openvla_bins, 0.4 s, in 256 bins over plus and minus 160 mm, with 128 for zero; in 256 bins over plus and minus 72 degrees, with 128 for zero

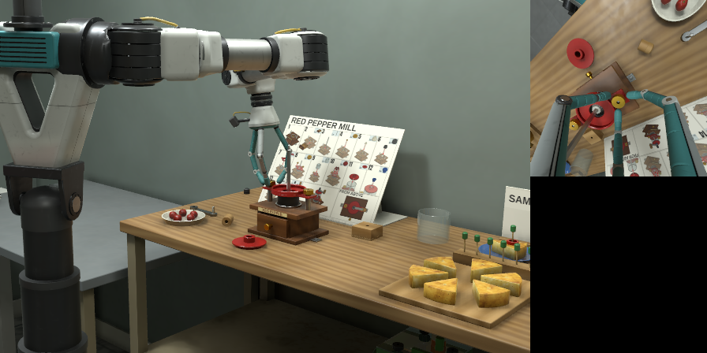R 13 11 1955, 10 99 11, 28 -14 95, 35, tips 0 -23 199, 21 12 200, -21 11 199. Base. Camera 566, 1 -98 -21

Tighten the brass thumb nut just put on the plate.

128 128 128 120 47 119 51 128 128 128 128 128 128 128 128 128 128 128 128
